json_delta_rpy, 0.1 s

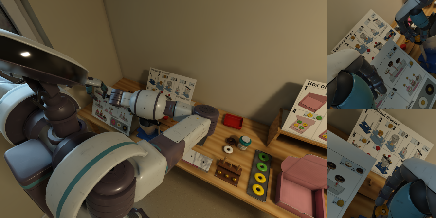R 439 210 1021, 1 1 -100, 100 5 1, 17, tips 17 39 152, 30 74 154, 4 77 154. L 342 448 1100, 0 0 -100, -91 42 1, 28, tips 21 -34 153, 30 -82 155, 5 -82 155. Base. Camera -7 -417 1775, 53 47 -70, 63 -78 -4

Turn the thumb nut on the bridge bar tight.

{"right": {"position": {"x": 0.6, "y": -0.2, "z": -0.1}, "grip": 0.00}}
